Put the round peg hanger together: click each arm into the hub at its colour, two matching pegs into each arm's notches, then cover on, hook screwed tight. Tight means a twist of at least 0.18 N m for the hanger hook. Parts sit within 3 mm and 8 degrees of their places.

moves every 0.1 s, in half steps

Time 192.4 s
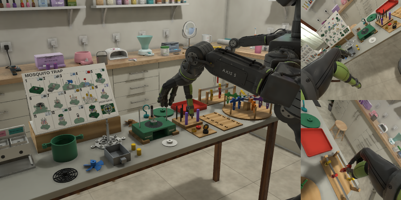C520 R608611698500600500408500540001t515535624i516558626m506545563r490543556l478541551e687551642 L521583465500600501556501417096t515512623i521394624m504394625r487393622l472396602e589554398

R559500458499420501500
R565498453499410501500
R570498449497402500500
R575500446497396500500
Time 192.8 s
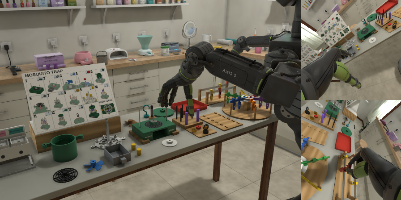C520 R623611688500600501403500474001t515535624i516558626m506545563r490543556l478541551e693554640 L521583465500600501556501417096t515512623i521394624m504394625r487393622l472396602e589555398

R578500444497392500500
R580500442497390500500e490498504
R578500441499390499500e493496504
R577498442497392497500e501496501
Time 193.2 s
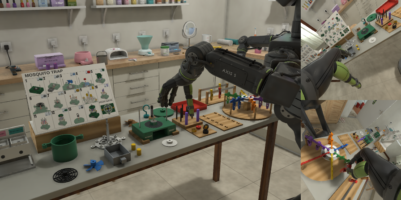C520 R639611676499600502452501412001t515535624i516558626m506545563r490543556l478541551e692554640 L521583465500600501556501417096t515512623i521394624m504394625r487393622l472396602e589555398

R580500442497392497500e513498496
R581504444497392497500e525498491
R575512446497398497500
R562530455497416497500
